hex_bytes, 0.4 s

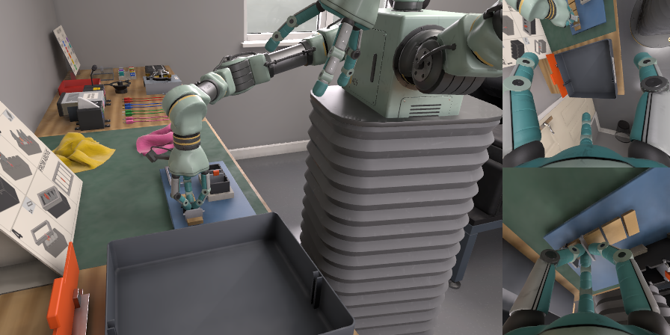R -141 465 762, 0 100 0, 66 0 75, 5, tips 0 -11 147, 11 6 147, -7 3 147. L 101 118 614, -42 90 11, 78 30 54, 142, tips 0 82 147, 71 -41 147, -71 -41 147. Base. Camera 513, 0 44 90, 100 -1 0

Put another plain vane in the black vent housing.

7FB8017A0800800800FFF8008A27B673F7907978907B378B800800800800800800000800800800800800800800800800800800800
